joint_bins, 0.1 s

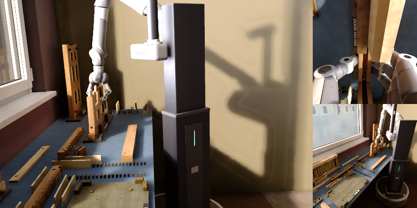R joints -34 49 -1 120 10 9 -38, 433 250 175, 4 4 -100, 54 84 6, 29, tips 0 -27 175, 30 25 178, 0 25 178, -30 25 178. Torso joints 981. Base. Camera -1324 981 529, 82 -53 -21, -55 -83 -4

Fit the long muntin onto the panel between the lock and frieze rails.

128 128 128 128 128 128 128 62 128 127 128 128 130 128 128 130 128 128 130 128 128 128 128 128
